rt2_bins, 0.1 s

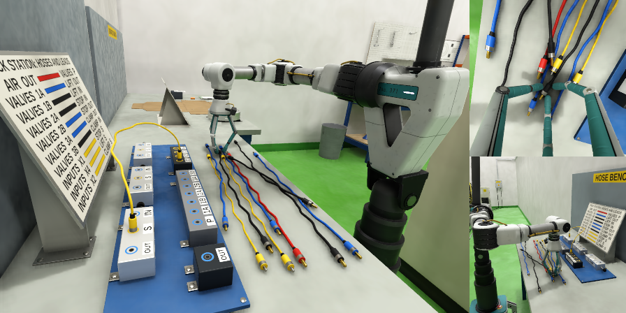R 442 -428 17, 0 0 -100, 99 -16 0, 24, tips 0 -18 199, 16 9 200, -16 9 200. Base. Camera 682 523 354, -29 -89 -35, -96 29 6

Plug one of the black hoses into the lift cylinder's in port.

0 128 128 128 128 128 128 224 128 130 128 126 127 128 130 127 128 128 128 128
